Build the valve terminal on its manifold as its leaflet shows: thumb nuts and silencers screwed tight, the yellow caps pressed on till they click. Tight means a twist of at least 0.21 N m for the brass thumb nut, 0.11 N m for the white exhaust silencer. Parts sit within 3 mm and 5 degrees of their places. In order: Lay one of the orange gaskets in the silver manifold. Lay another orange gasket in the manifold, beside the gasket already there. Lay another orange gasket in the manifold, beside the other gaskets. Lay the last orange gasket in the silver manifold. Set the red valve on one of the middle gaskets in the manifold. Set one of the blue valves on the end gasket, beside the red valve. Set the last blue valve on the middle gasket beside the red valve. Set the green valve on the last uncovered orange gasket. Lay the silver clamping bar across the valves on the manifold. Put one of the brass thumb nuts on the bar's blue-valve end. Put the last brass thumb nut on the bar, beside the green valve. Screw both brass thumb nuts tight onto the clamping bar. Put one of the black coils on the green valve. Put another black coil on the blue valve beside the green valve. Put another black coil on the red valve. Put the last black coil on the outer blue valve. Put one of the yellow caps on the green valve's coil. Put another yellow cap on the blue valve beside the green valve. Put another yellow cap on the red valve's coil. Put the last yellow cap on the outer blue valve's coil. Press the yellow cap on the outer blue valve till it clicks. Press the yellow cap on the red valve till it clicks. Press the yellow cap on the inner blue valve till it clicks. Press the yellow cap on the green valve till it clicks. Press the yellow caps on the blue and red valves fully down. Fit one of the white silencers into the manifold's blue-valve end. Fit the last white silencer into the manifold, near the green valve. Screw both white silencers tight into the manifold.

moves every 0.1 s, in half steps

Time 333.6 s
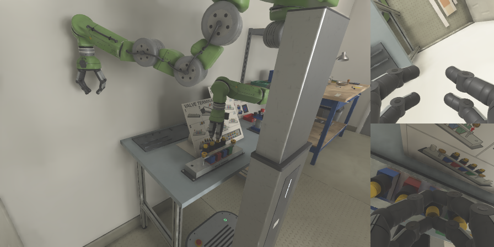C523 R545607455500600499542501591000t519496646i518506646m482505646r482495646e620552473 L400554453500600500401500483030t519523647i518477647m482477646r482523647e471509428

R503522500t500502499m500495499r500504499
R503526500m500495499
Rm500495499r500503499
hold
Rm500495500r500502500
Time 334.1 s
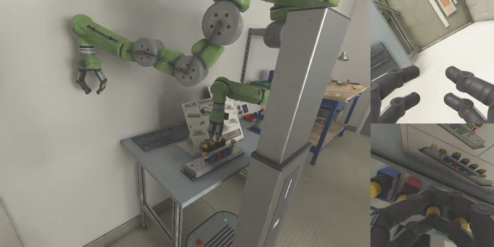C523 R545607455501600499542501591000t519495646i518507646m482507644r482495644e619553473 L401554454500600500401500483030t519523647i518477647m482477646r482523647e471509428

Rt500502499r500502500
Ri500496498m500496500
R504526501r500501500
R504530501
hold
Rm500496501r500501501
Rm500497501
Rr500501501
R504522501r500500501
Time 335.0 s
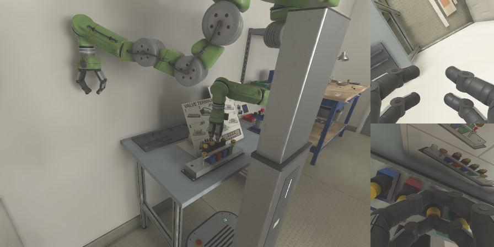C523 R545608455501600499542501591000t519494646i518507646m482507643r482495643e619553473 L401554453500600500401500483030t519523647i518477647m482477646r482523647e471509428

R504500501t500497500i500502500m500503503r500495503
R504476501t500488500i500511500m500513503r500485503
R503474500t500482500i500517501m500520503r500480503
R503486500m500517501
Rm500510500r500491500
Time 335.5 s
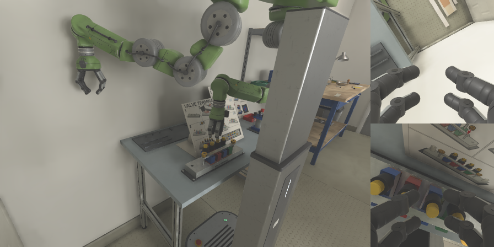C523 R545604455500600500542500591029t519477646i518522647m482524647r482476647e620551473 L400554453500600500401501483030t519523647i518477647m482477646r482523647e471509428

Ri500503500m500503500r500497500
R502496501502502501500
R501474508503508503500m500499500r500501500
R500446521508518506500t500501500m500498500
R500426544517536517500
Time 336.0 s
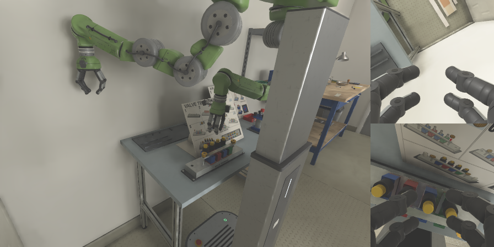C523 R545596459496600505552498586031t519476646i518524647m482525647r482475647e620549473 L400554453500600500401501483030t519523647i518477647m482477646r482523647e471509428

R497416566524554528500r500501500
R497412578520564530500r500501500
R493410586511568527500i500499500m500499500r500502500
R488416592502570523500
R484424596496572520500
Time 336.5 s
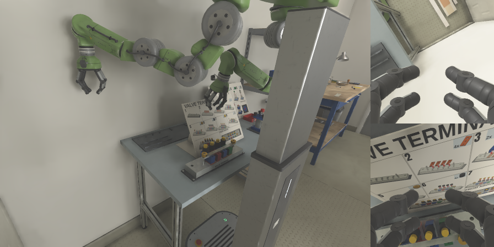C523 R542572483481596522591509539030t519477646i518523647m482523646r482477647e624545472 L400553453500600500401500483030t519523647i518477647m482477646r482523647e471509428

R478436604492572519500
R473448613487572518500
R469464618487572518500
R467480621489570517500
R468502622487564513500
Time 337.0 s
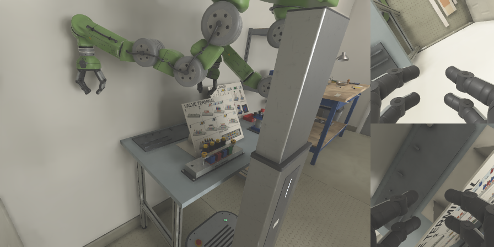C523 R533562514481596522593525473030t519477646i518523647m482523646r482477647e606544471 L400554453500600500401500483030t519523647i518477647m482477646r482523647e471509428

R469522621487558510500
R473544613486548504500e434510557
R478562607483536499500
R484578596484524494500
R489588588486516491500
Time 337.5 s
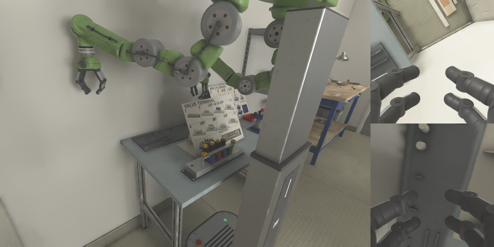C523 R526579543490599512577515439030t519477646i518523647m482523646r482477647e588546487 L400554454500600500401500483030t519523647i518477647m482477646r482523647e471509428

R493598580483510486500
R497602576480504483500
R498604571486502488500
R499598564
R500582552
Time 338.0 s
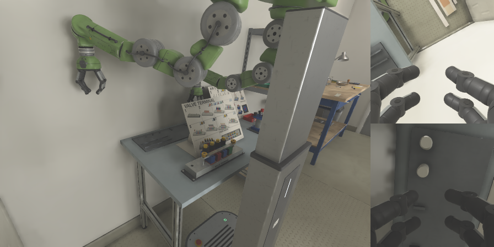C523 R525607562502600499576498435030t519477646i518523647m482523646r482477647e576547504 L400554454500600500401500483030t519523647i518477647m482477646r482523647e471509428

R502562538502500504500
R503532518
R502508504
hold
hold
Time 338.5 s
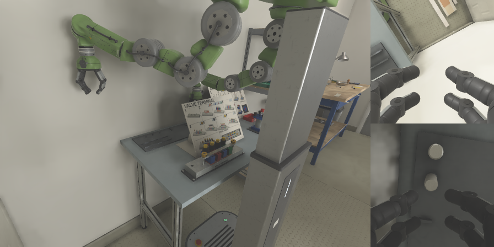C523 R525613565500600500576500435030t519477646i518523647m482523646r482477647e575548507 L400554453500600500401500483030t519523647i518477647m482477646r482523647e471509428

R504520498502480501500
R507540498500464500500
R507548498500474500500
R503544500
R504536498
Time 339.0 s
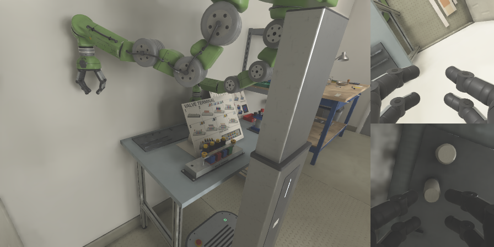C523 R525624565500600499586499449030t519477646i518523647m482523646r482477647e575550507 L400554454500600500401500483030t519523647i518477647m482477646r482523647e471509428

R504524498
R501512498
hold
R504498498
hold
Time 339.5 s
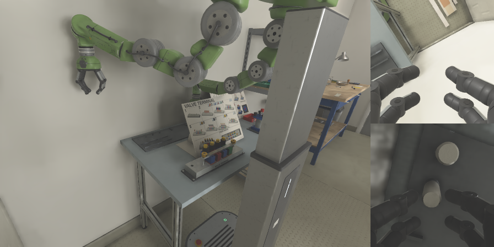C523 R525626565500600500586500449030t519477646i518523647m482523646r482477647e575551507 L400554453500600500401500483030t519523647i518477647m482477646r482523647e471509428

Rt500502500i500497500m500498500r500503500
Rt500504500i500495500m500495500r500505500
Rt500504500i500495500r500505500
Rt500504500i500495500m500495500r500505500
Rt500504500i500495500m500495500r500505500
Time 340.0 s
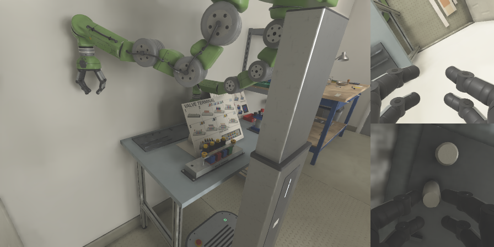C523 R525626565500600500586500449020t519481646i518518647m482518646r482483647e575551507 L400554453500600500401500483030t519523647i518477647m482477646r482523647e471509428

Rt500504500
Rt500503499i500494498m500495498r500505498
Rt500509496i500484493m500487494r500513494
Rt500515493i500476488m500480490r500520490
Rt500516493i500476488m500482491r500518491
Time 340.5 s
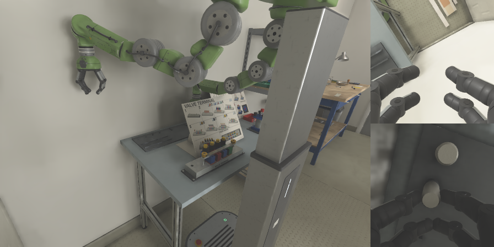C523 R525626565500600500586500449016t519483646i518515646m482506642r482495642e575551507 L400554453500600500401500483030t519523647i518477647m482477646r482523647e471509428

Rt500517493i500475489m500486494r500514494 L504498495
Ri500476489m500487494 L502498470499498502500
R501492498t500517493 L500498440499494502500
R501470496r500513493 L499498411500488500500
R501444490 L497498388500486500500
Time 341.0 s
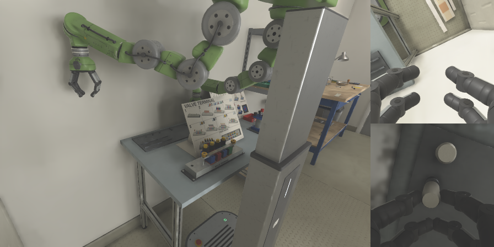C523 R525621565500600500586500449016t519483646i518515646m482506642r482495643e576550507 L399554439500600500403500477030t519523647i518477647m482477646r482523647e472511422

R496420471 L496498377500486500500
R488402448 L496498374500486500500
R486394433 L495498376500484500500
R484394426502498501500 L495498376498484499500
R483394423511498509500 L495498376497486500500
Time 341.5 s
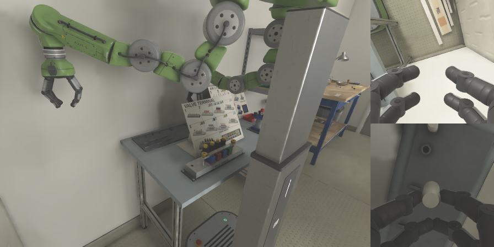C523 R522597551498600502586503450016t519483646i518515646m482506642r482495643e578548497 L397554407500600501406500465030t519523647i518477647m482477646r482523647e472511407

R485396422518500515500 L495496378499486502500
R486396418520500517500 L496496380499484502500
R487400413520500517500 L497496385499486502500
R489410404517498514500 L499498405497488500500
R491420396514498512500 L499498429497492500500
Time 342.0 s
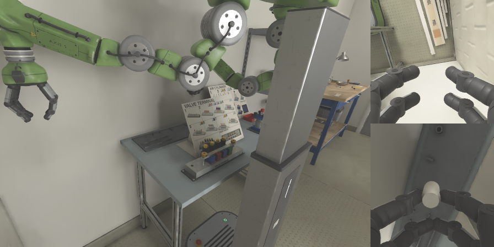C523 R516567525481596523584527453016t519483646i518515646m482506642r482495643e587547482 L395554374500600500412500452030t519523647i518477647m482477646r482523647e469508392

R494434388514498512500 L500498463499496502500
R501450381512496510500 L502498491
R506472375509494505500
R507490370506494502500
R508508369503494500500e526492478
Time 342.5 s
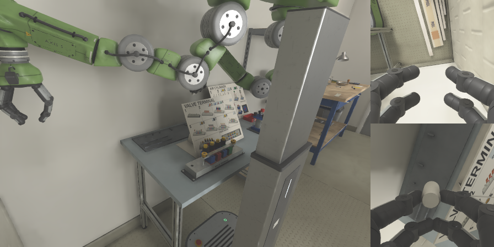C523 R516558492474591532584538460016t519483646i518515646m482506642r482495643e595545471 L395554371500600500413500451030t519523647i518477647m482477646r482523647e468508390

R508524369501494498500e517496483
R506544375498492496500
R504560380495492493500
R502570389491492489500
R499580395486492486500
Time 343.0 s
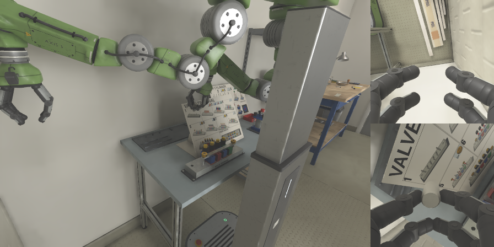C523 R517570462477593529588533465016t519483646i518515646m482506642r482495643e596547467 L395554371500600500413500451030t519523647i518477647m482477646r482523647e468508390

R498588402483494486500e476522482
R499594408483494486500e477522484
R498596409479492482500
R496596411474492481500
R497594414474494481500
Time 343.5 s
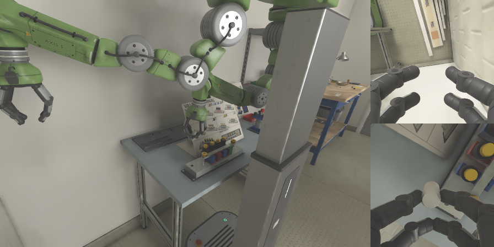C523 R516599434494599510594509466016t519483646i518515646m482506642r482495643e588554461 L395553371499600500413499451030t519523647i518477647m482477646r482523647e468508390

R497592419476494482500
R498576431482494490500
R501556446491496498500
R503532469
hold
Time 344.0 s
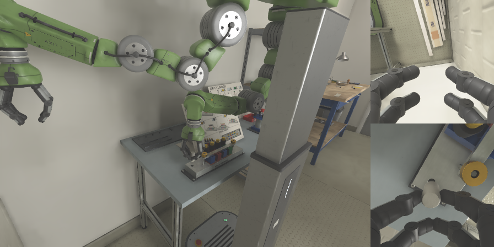C523 R515614419501600501595500469016t519483646i518515646m482506642r482495643e582559456 L395554371500600500413500451030t519523647i518477647m482477646r482523647e468508390

hold
hold
L503498500
hold
L504496498
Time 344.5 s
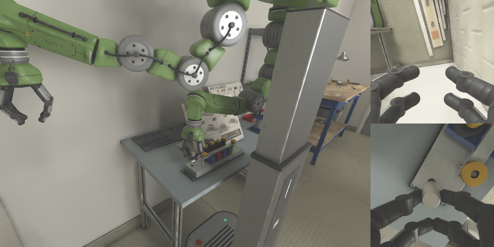C523 R515614419500600500595500469016t519483646i518515646m482506642r482495643e582559457 L395554371500600500413500451030t519523647i518477647m482477646r482523647e468508390

hold
hold
R502500501
hold
hold
R503508500
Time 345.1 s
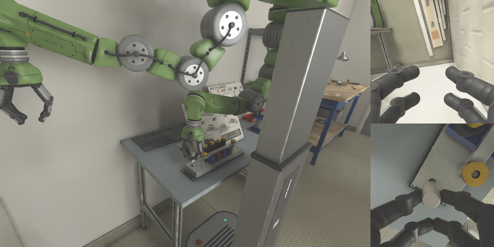C523 R515614420500600500595500469016t519483646i518515646m482506642r482495643e582559457 L395553371500600500413500451030t519523647i518477647m482477646r482523647e468508390

R503518500 L504498498
R506522500
R506520500
R503516500
R502512501
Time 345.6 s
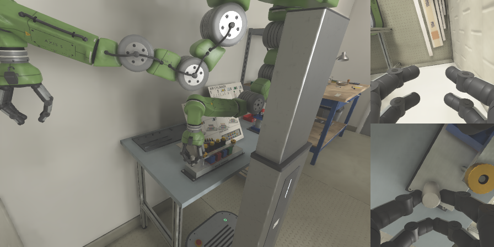C523 R515620420500600500595500469016t519483646i518515646m482506642r482495643e583561457 L395553371500600500413500451030t519523647i518477647m482477646r482523647e468508390

R503506500
R503502500
Rt500518492i500477490
hold
hold
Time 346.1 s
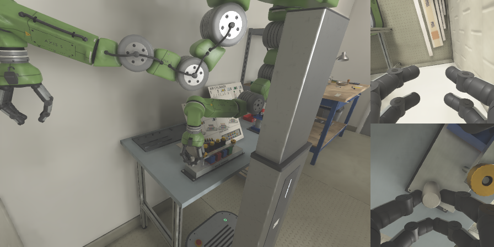C523 R515621420500600500595500469016t519483646i518515646m482506642r482495643e583561457 L395553371500600500413500451030t519523647i518477647m482477646r482523647e468508390

hold
R503500500
R502502501500506500500
R496502502500546500500
R492500506500590500500
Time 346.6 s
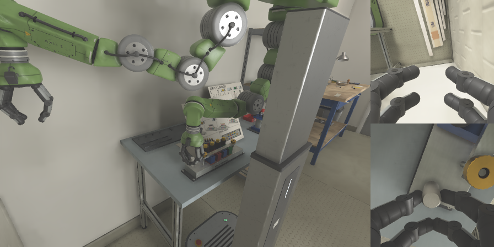C523 R514621420500600500585500447016t518484646i518515646m482506642r482495643e582561457 L395553371500600500413500451030t519523647i518477647m482477646r482523647e468508390

R491500511500608500500
R493500512500612500500
R496500515500612500500
R500500516500610500500
R503500515500612500500
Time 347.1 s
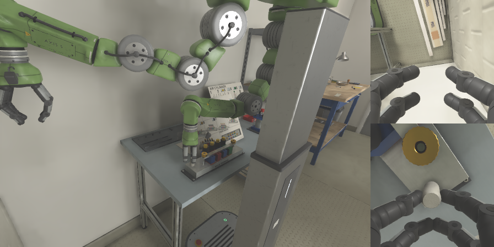C523 R512621424500600500495500400016t518484646i518515646m482506642r482495643e581562458 L395553371500600500413500451030t519523647i518477647m482477646r482523647e468508390

R507500516500612500500
R510500513500610500500
R511500512500602500500
R510498506500564500500
R506498502502524501500
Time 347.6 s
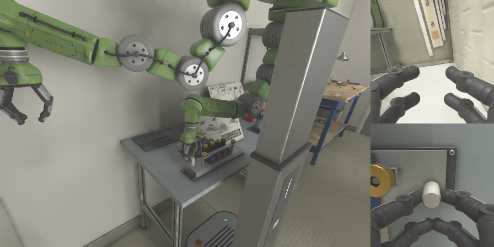C523 R513621427500600500424500435016t518484646i518516646m482506642r482495643e583564459 L395553371500600500413500451030t519523647i518477647m482477646r482523647e468508390

hold
hold
hold
hold
R503500497500498500500t500509497i500487496m500493497r500507497
Rt500499500i500499500m500499500r500501500
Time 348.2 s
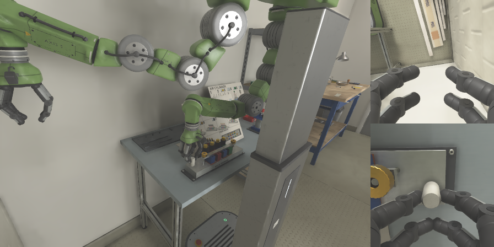C523 R513621427500600500424500435016t518483646i518516647m482506643r482495643e583564459 L395553371500600500413500451030t519523647i518477647m482477646r482523647e468508390

R503498500i500501500m500501500r500499500
R503498500t500499500i500502500m500501500r500499500
Rt500499500i500502500m500502500r500498500
Rt500498500i500502500m500502500r500498500
R503498500t500494500i500505500m500510502r500489502
Rm500511502r500487502
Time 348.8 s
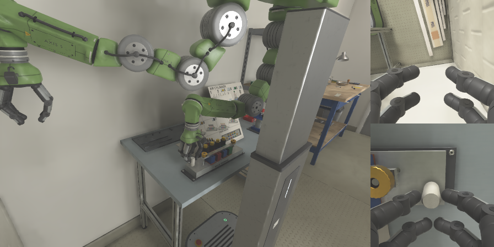C523 R513621427500600500424500435023t518480646i518519647m482509643r482492643e583564459 L395553370500600500413500451030t519523647i518477647m482477646r482523647e468508390

Rt500497500m500511502r500488502
Rt500501500m500507502r500492502
hold
Rt500501500m500503501
hold
Rr500499500
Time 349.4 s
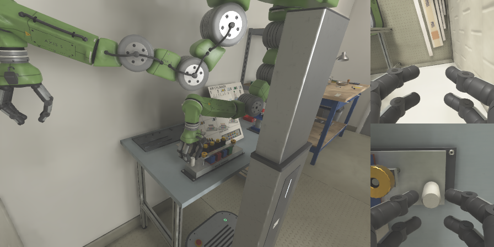C523 R513621427500600500424500435030t518477646i518523647m482523646r482478647e583564459 L395553371500600500413500451030t519523647i518477647m482477646r482523647e468508390

hold
hold
R503468505500504500500
R506434515500510500500
R512414542503522503500
R517404569508536506500
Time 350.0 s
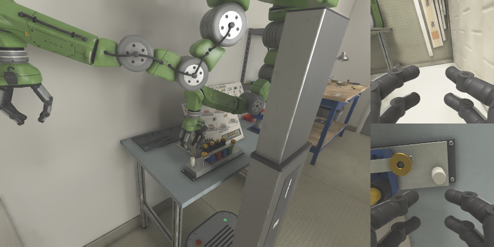C523 R514609432499600501419500442030t518477646i518523647m482523646r482477647e584563461 L395554370500600500413500451030t519523647i518477647m482477646r482523647e468508390

R520402582514544514500
R523404587520548522500e537468518
R524406590518550523500
R521406593515550520500
R520412598510552519500
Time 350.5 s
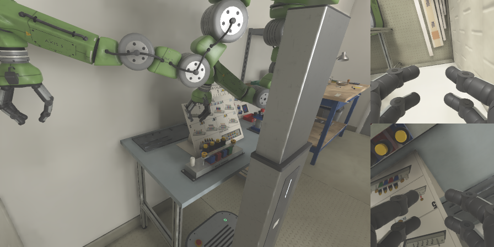C523 R519580459483597518402486486030t518477646i518523647m482523646r482477647e595556466 L395553371500600500413500451030t519523647i518477647m482477646r482523647e468507390

R516416605506552521500
R514428614502552520500
R512440620499552517500
R510454626496552515500
R506468630493550512500
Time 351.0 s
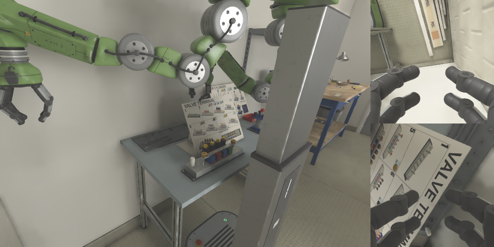C523 R522564488478594525409471529030t518477646i518523647m482523646r482477647e598550471 L395553371500600500413500451030t519523647i518477647m482477646r482523647e468507390

R503484633491548511500
R502498638489546509500
R505518634488542505500
R509536630487536503500
R514550627487528497500
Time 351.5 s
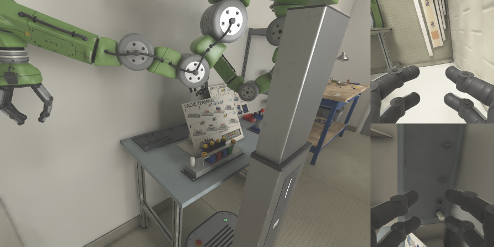C523 R522568527483596520431474568030t518477646i518523647m482523646r482477647e588552481 L395554371500600500413500451030t519523647i518477647m482477646r482523647e469508390

R518564619485520493500
R522576610483514489500
R525586601482508485500
R527592596482504485500
R528596591483502486500
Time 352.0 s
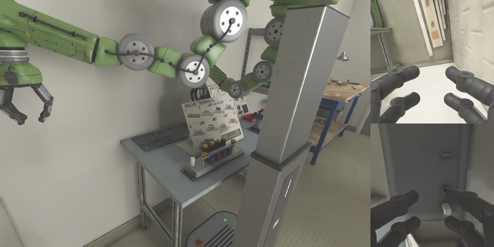C523 R527589553496600504436494576030t518477646i518523647m482523646r482477647e580554498 L395553371500600500413500451030t519523647i518477647m482477646r482523647e469508390

R528596588489502491500
R527592583
R524576567
R520556551
R512530529
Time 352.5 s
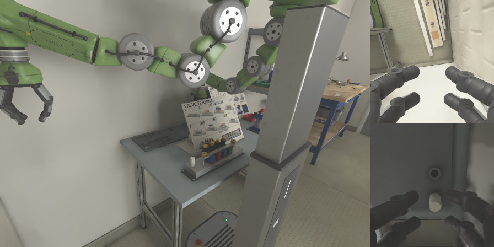C523 R533612574501600498436502577030t518477646i518523647m482523646r482477647e578552511 L395553371500600500413500451030t519523647i518477647m482477646r482523647e469507390

R505510509
hold
hold
R503498500
R504492501e500492500 L504490501e497490500
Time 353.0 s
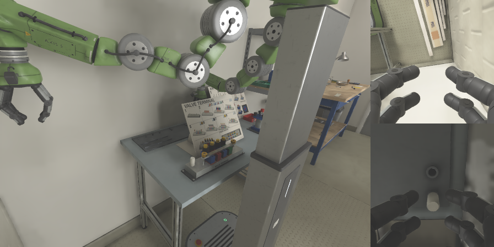C523 R533613574500600500436500577030t518477646i518523647m482523646r482477647e578552511 L395553371500600500413500451030t519523647i518477647m482477646r482523647e469507390

R504482501e499482502 L504480501e497482500
R503480500e499480502 L503478500e497480500
Re499488502 L504488498e497490500
hold
hold
R503498500
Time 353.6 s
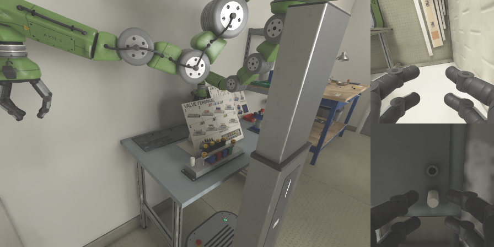C523 R533610574500600500436500577030t518477646i518523647m482523646r482477647e578549511 L395550370500600500413500451030t519523647i518477647m482477646r482523647e469504390

hold
hold
hold
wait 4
R508520496500462500500
R511542493502430501500
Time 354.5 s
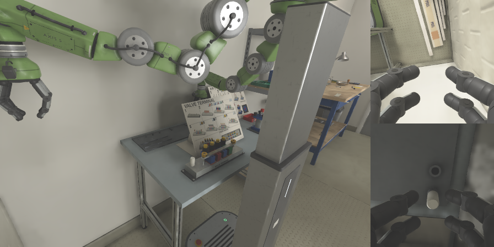C523 R534613574500600500423500563030t518477646i518523647m482523646r482477647e579550511 L395550370500600500413500451030t519523647i518477647m482477646r482523647e469504390

R509556495502448501500
R504558498500480500500
R503548500
R503532500
R503516500
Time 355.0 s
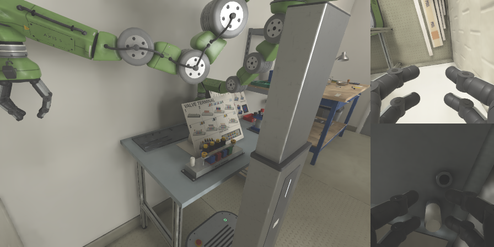C523 R535626573501600499413501550030t518477646i518523647m482523646r482477647e579550511 L395550371500600500413500451030t519523647i518477647m482477646r482523647e469504390

hold
hold
hold
hold
hold
Rt500504500i500494500m500496500r500505500
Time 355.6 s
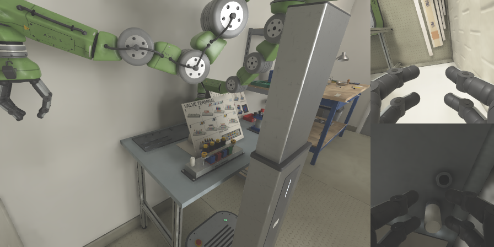C523 R535626573500600500414500550030t518477646i518523647m482523646r482477647e579550511 L395550370500600500413500451030t519523647i518477647m482477646r482523647e469504390

hold
Rt500504500i500494500m500496500r500505500
Rt500504500i500496499m500495500r500505500
Rt500502500i500499499m500498500r500501500
Rt500503499i500494498m500495498r500505498
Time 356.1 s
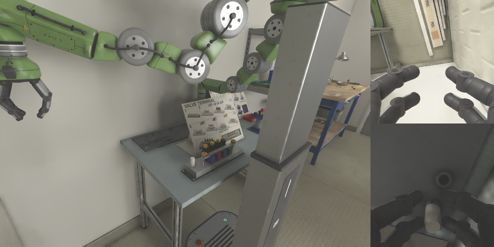C523 R535626573500600500414500550017t518483646i518516646m482518647r482482647e579550511 L395550370500600500413500451030t519523647i518477647m482477646r482523647e469504390

Rt500506498i500489496m500490496r500511496
Rt500509496i500484494m500484494r500517493
Rt500508497
Rr500515494
Rt500499500i500500501m500489496r500511496 L510502516500494500500
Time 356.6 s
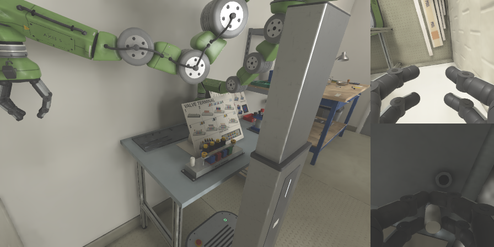C523 R535626573500600500414500550000t518490643i518503642m482517646r482484646e579550511 L395550371500600500413500450030t519523647i518477647m482477646r482523647e469504390

R503496500t500494502i500508503m500497499r500503499 L518510544500486500500
R504482498i500508503 L529518574501478498500
R503460497t500497501i500504501m500495498r500506498 L539524603501470498500
R506434487t500504499i500495498m500488496r500513496 L547530615500464500500
R508406472t500508497i500490496m500485494r500516494 L553534620500460500500
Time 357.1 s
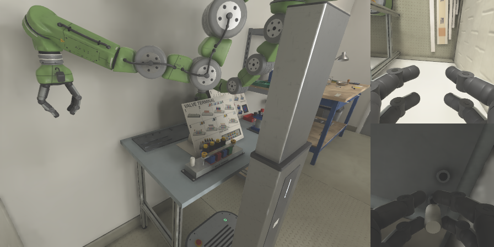C523 R535614571500600500414500550003t518488644i518507643m482517646r482484646e580552509 L404557396499600500429499429030t519523647i518477647m482477646r482523647e478515401

R512392458502500501500i500491496e502504488 L556534617501458498500e549538551
R512384448505500504500t500503499e503502490 L558534614503458497500e548532545
R512382442511500509500t500499500i500501500m500489496r500511496e504504485 L564536614503456497500e551534542
R513384441518500515500t500494502i500508503m500497499r500503499e508506481 L568538612501454498500e552536538
R517388439521494518500e510506479 L571538609501452498500e551540532
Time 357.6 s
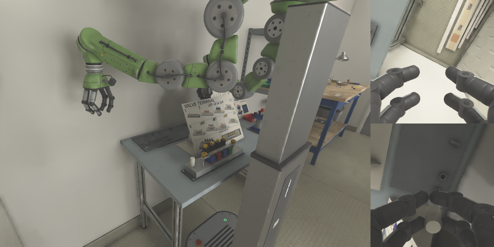C523 R538582557491599512414486549003t518487644i518507643m482518646r482484646e585556498 L421567427499600499465499406030t519523647i518477647m482477646r482523647e493526413

R521392434520486514500t500499501i500501501m500491498r500509497 L576538605501452498500
R526398425518472507500t500506498i500491497m500485495r500515494 L583540601501450498500
R534406416517454499500t500507497i500490496m500484494 L586540593503450500500
R539424413518434491500m500485494r500515494 L591540584503448500500
R543448411518418484500t500501500i500500499m500488496r500512496 L598542579501446498500
